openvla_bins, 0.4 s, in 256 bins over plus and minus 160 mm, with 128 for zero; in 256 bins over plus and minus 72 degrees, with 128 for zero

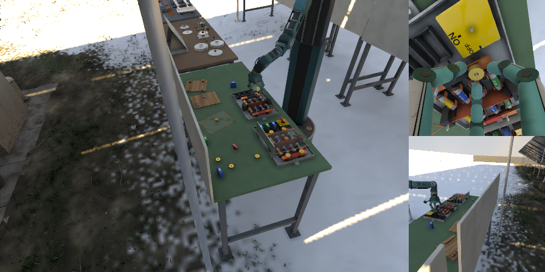R 370 -311 1702, 20 77 61, 71 31 -63, 36, tips 0 -27 153, 23 13 152, -22 13 152. Base. Camera 1890, -9 -72 -69

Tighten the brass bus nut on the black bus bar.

128 130 130 124 94 96 63 128 128 128 128 128 128 128 128 128 128 128 128
